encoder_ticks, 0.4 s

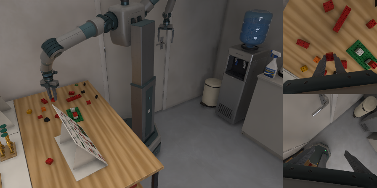R joints 36 145 -119 141 66 -18 73, -43 -537 326, 0 0 -100, -95 -31 0, 128. L joints 14 85 -58 102 -110 49 -43, 346 600 98, 1 2 -100, -92 -39 -1, 30. Torso joints 932. Base. Camera -1020 1406 1030, 46 -71 -53, -84 -55 0
2453,3695,696,3657,2798,1845,2879,128,2206,3010,1390,3214,798,2605,1554,30,932,0,0,2048

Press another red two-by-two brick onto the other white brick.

2452,3694,696,3657,2799,1846,2878,128,2089,3108,1294,3371,599,2445,2137,21,932,0,0,2048
